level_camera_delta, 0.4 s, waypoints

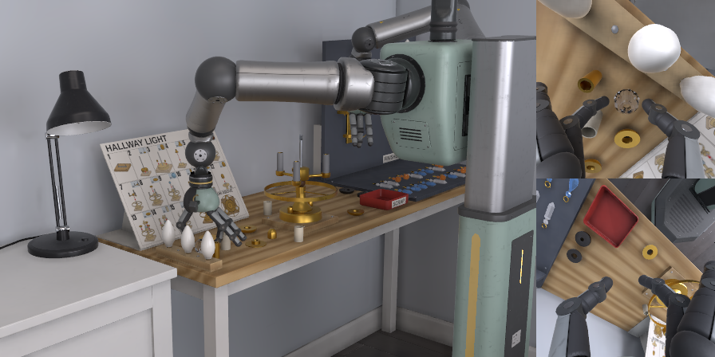R 275 417 2320, 0 100 1, 3 1 -100, 37, tips 0 -28 145, 23 103 129, 0 27 146, -23 102 129. L -172 601 1881, -1 100 0, -98 -1 22, 47, tips 0 33 145, 23 -103 129, 0 -32 147, -23 -103 129. Base. Camera 630, 0 23 97, 100 0 0

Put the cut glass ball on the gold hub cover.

R500500500500500500499t500500500i500500500m500499500r500500500 L500505500500500500495t500497500i500500500m500504500r500500500 B500500500
